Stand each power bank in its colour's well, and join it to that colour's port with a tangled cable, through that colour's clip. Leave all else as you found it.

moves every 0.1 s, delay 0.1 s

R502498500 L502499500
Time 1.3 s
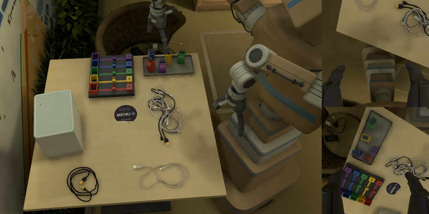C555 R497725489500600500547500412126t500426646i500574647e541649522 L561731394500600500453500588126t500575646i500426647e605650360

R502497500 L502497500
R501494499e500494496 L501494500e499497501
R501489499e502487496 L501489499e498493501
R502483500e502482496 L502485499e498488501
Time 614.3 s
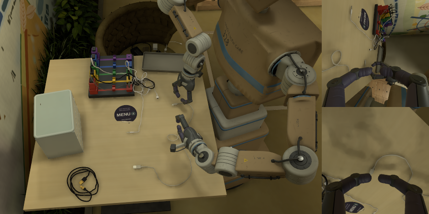C555 R522773445483598489555500417011t500485630i500513630e512676493 L516748399463537585485407534015t500516630i500485631e598699335

R501511502501513496500t500501500i500501500
R500512502502513497500
R500511502501510498500e503509495
R500509502500506499500
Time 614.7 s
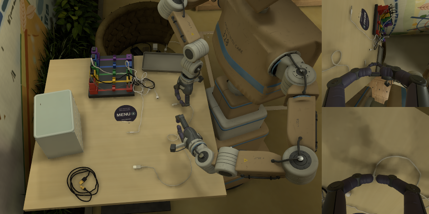C555 R522778446486599494540500408006t500488629i500510629e512681491 L516748399463537585485407534015t500516630i500485631e598699335

R501508501i500501501
R501507501
R501505501500500500500
R500503501e499508500
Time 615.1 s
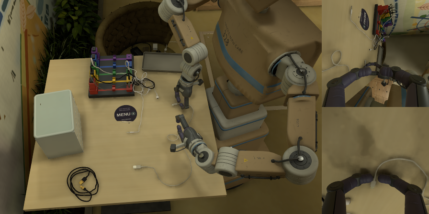C555 R522782446487599495537500407008t500487630i500512630e512683490 L516748399463537585485407534015t500516630i500485631e598699335

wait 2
Ri500501501
Rt500499501
Rt500504501i500496501
hold
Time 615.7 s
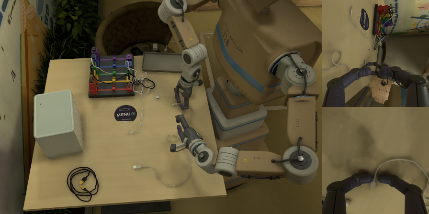C555 R522783446487599495537500407008t500487629i500512630e512685490 L516748399463537585485407534015t500516630i500485631e598699335

Rt500504501i500496501
Rt500503500i500495500
Rt500499500i500499500
Rt500507495i500487492
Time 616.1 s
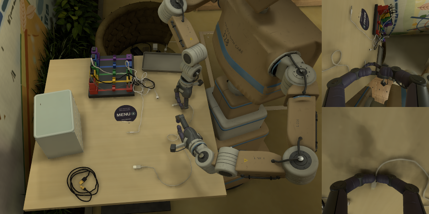C555 R522782446487599495537500407000t500492630i500508631e512685490 L516748399463537585485407534015t500516630i500485631e598699335

Rt500513491i500480485
Rt500512492i500482487
Ri500481487
Ri500480486
Rt500513491
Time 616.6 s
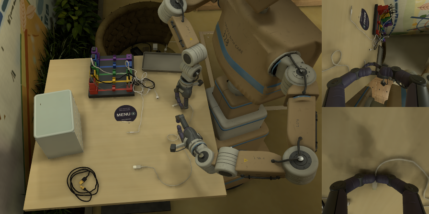C555 R522783446487599495537500407000t500492629i500508630e512685490 L516748399463537585485407534015t500516630i500485631e598699335

Ri500479485
hold
Rt500514490i500478483
R501500502
Rt500515489i500476482 L501499502501499498500t500501501i500499500
L501499504503498494500
R501499502t500516488i500475480 L501499507506496489500t500501500
R501497502 L501500511509493482500i500499500
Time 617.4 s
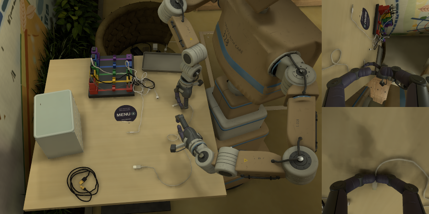C555 R522783446487599495536500407000t500492629i500508630e512685490 L516748400463537585483407533016t500517630i500485631e598700335

R501491502t500517487i500474479 L502500514512491476500
R501483501 L502500514513490473500
R500477501500497500500t500518486i500473477 L502500515513490472500
R499474503500493500500 L502501515513490472500
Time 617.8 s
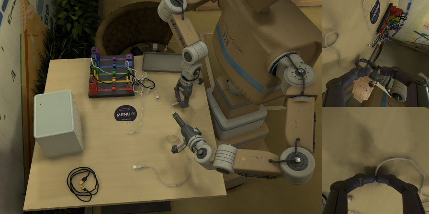C555 R522779446487599495537500407000t500492630i500508631e512683491 L517749405465536587448416513017t500517630i500484631e597702335

R498475505499486499500t500519485i500471475 L501501515513490472500
R496481506498478499500 L502501515513490471500
R495487507497472499500t500520484i500470474 L502501515513490471500
R495490507496469499500 L502500515513490471500e492506503
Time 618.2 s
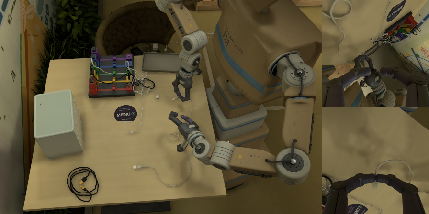C555 R521769447489599491555498417000t500492630i500508631e509675497 L518750411467534588416446490017t500517630i500483631e595705336

R494492508496468500500t500521483i500469472 L502500515513491471500e492505503
R494492508495468501500t500521482i500468471 L502501514512491471500
R495492508495467501500t500522481i500468469e490494524 L502501514512491471500
R495492508494467502500e491493525 L502500515512491471500
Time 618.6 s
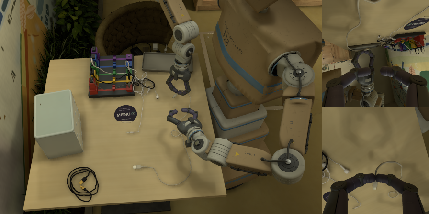C555 R519766449495598482584495447000t500493630i500508631e503672508 L518750416469532589405485473017t500517630i500483631e593708338

R494492508493468503500t500522480i500467468 L502500515512492471500
R494492508492468504500t500523480i500466467 L502501515512492470500
R494492509492468505500 L501501515512492469500
R495493508493471505500 L502501515511492470500
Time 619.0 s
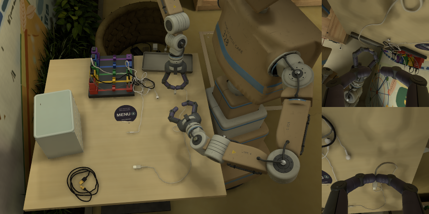C555 R516763453503595470600497500000t500493630i500508631e500670519 L519751423472530591416539461017t500517630i500483631e591712339

R496494506493475505500 L502501515511492470500
R497495505495482504500 L502500515511492470500
R498496503497490502500 L501501514510492470500
R500498502499496501500 L500502515510493471500e490506506
